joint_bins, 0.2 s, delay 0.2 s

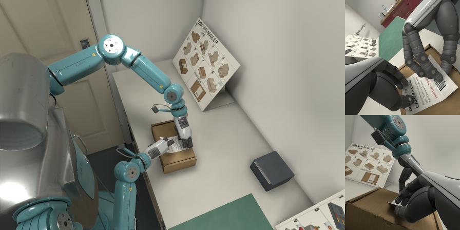R joints 22 18 -52 128 -19 -62 73, 451 20 952, 44 54 -72, 88 -9 46, 5, tips 13 37 123, 21 55 125, 4 61 125. L joints 110 15 -123 78 -40 35 127, 531 -1 942, 4 0 -100, -8 100 0, 24, tips 15 -26 124, 21 -64 125, 4 -66 125. Torso joints 299. Base. Camera 281 -441 1781, 25 56 -79, 92 -38 2

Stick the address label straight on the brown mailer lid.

125 132 123 138 126 122 131 87 129 125 128 128 128 128 128 128 128 126 128 129 125 129 130 126 53 128 126 127 128 132 127 128 128 128 128 128 128 128
